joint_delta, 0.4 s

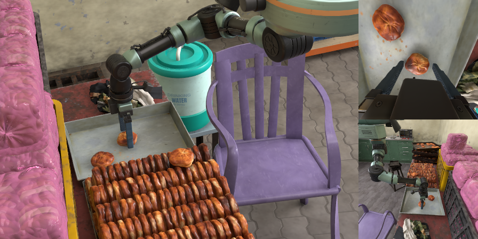R joints 79 78 -103 85 79 -77 9, 435 -267 781, 0 0 -100, 0 -100 0, 80. Torso joints 547. Camera 691 1155 1886, -23 -77 -59, -95 31 -4

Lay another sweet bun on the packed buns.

R500500500500500500500473
